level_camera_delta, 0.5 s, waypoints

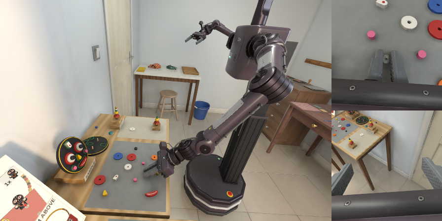R 224 78 1386, -68 47 -56, -64 -2 76, 110. L -34 550 447, -77 63 -7, -9 0 100, 11. Base. Camera 566, 4 47 88, 100 -9 0

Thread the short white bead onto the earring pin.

R500500500500500500500 L500478513500502500489 B500500500
